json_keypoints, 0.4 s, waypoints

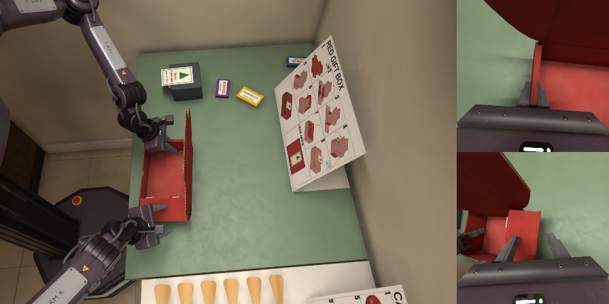R 460 -129 85, 45 40 -80, 14 -92 -38, 61. L 478 138 22, 43 -2 -90, -5 -100 0, 9. Base. Camera 625 -417 1055, 4 45 -89, 100 -9 0
{"right": {"points": [407.0, -177.2, 180.9, 454.6, -92.1, 100.0, 466.2, -166.7, 69.4]}, "left": {"points": [426.0, 140.5, 130.2, 477.4, 123.5, 22.1, 478.9, 152.8, 22.2]}, "base": [0.0, 0.0, 0.000]}

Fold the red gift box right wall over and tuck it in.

{"right": {"points": [409.0, -135.4, 180.5, 458.1, -59.2, 96.0, 466.8, -116.3, 72.5]}, "left": {"points": [423.4, 139.5, 118.1, 479.6, 124.0, 12.3, 480.7, 151.7, 12.5]}}
